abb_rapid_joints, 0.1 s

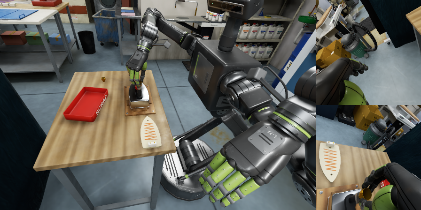R joints 116 38 -95 121 -90 58 -141, 398 -21 1014, 0 0 -100, 65 76 1, 18, tips 16 29 124, 24 62 125, 6 62 125, -10 43 56, -22 42 51. L joints -25 77 84 120 87 -115 27, 270 480 1099, 1 0 -100, -97 -26 -1, 96, tips 15 12 123, 21 -106 124, 4 -106 125, -13 -107 122, -28 -104 102. Torso joints 336. Base. Camera 462 596 1406, -20 -73 -65, -98 20 6
T_ROB_R: MoveAbsJ [115.6,38.1,-95.3,120.6,-89.6,58.1,-141.5], vmax, fine, tool0;
T_ROB_R: g_MoveTo 18.0;
T_ROB_R: Set_thumb [15.9,29.2,124.2];
T_ROB_R: Set_index [24.4,62.1,125.2];
T_ROB_R: Set_middle [6.3,62.3,125.4];
T_ROB_R: Set_ring [-9.8,43.2,55.8];
T_ROB_R: Set_little [-21.6,41.6,51.2];
T_ROB_L: MoveAbsJ [-24.8,77.0,84.4,120.0,86.6,-115.0,26.7], vmax, fine, tool0;
T_ROB_L: g_MoveTo 96.0;
T_ROB_L: Set_thumb [15.0,12.0,123.1];
T_ROB_L: Set_index [21.1,-105.7,124.2];
T_ROB_L: Set_middle [4.0,-106.2,125.3];
T_ROB_L: Set_ring [-12.6,-106.9,121.5];
T_ROB_L: Set_little [-28.2,-104.4,102.2];
Set_torso [336.2];
Set_base [0.0,0.0,0.0];

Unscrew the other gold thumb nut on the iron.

T_ROB_R: MoveAbsJ [116.0,37.5,-95.6,120.5,-90.0,58.8,-139.4], vmax, fine, tool0;
T_ROB_R: g_MoveTo 4.2;
T_ROB_R: Set_thumb [15.9,32.2,124.2];
T_ROB_R: Set_index [24.4,61.1,125.2];
T_ROB_R: Set_middle [6.3,61.3,125.4];
T_ROB_R: Set_ring [-10.0,42.6,55.9];
T_ROB_R: Set_little [-21.0,41.2,51.7];
Set_base [0.0,-0.1,0.0];
